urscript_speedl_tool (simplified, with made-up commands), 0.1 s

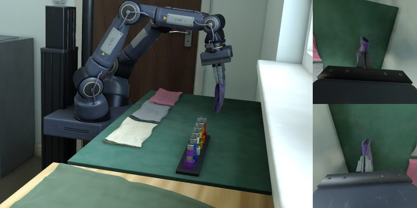R 263 289 1532, 23 97 -5, -95 24 22, 2. L 299 289 1687, 23 97 -5, 95 -24 -22, 2. Base. Camera 1206, 2 25 97, 100 -6 0

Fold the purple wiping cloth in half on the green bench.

right: speedl(in_tool([0.119, 0.014, -0.008, 0.07, 0.05, -0.01]), a=5)
right: rq_move(255)
left: speedl(in_tool([-0.107, -0.016, -0.006, -0.11, -0.01, -0.01]), a=5)
left: rq_move(255)
set_base([0.000, 0.000, 0.00])
